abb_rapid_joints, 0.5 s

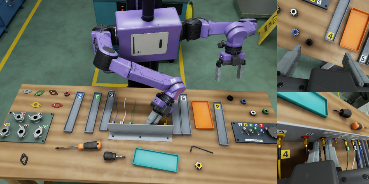R joints 110 2 65 88 -64 -132 120, 560 -58 39, 55 -63 -55, -11 -70 70, 14. L joints 104 86 108 128 -42 -122 85, 419 332 153, 37 0 -93, 0 -100 0, 94. Torso joints 565. Base. Camera 1093 -172 950, -62 7 -78, 12 99 0
T_ROB_R: MoveAbsJ [109.9,1.7,65.0,87.6,-63.9,-131.7,120.0], vmax, fine, tool0;
T_ROB_R: g_MoveTo 14.5;
T_ROB_L: MoveAbsJ [104.1,85.8,107.9,128.1,-42.3,-121.7,84.6], vmax, fine, tool0;
T_ROB_L: g_MoveTo 94.0;
Set_torso [565.2];
Set_base [0.0,0.0,0.0];

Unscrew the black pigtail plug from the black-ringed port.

T_ROB_R: MoveAbsJ [93.4,44.0,86.8,118.6,-109.3,-74.9,125.6], vmax, fine, tool0;
T_ROB_L: MoveAbsJ [104.1,85.6,108.1,128.0,-42.2,-121.9,84.7], vmax, fine, tool0;
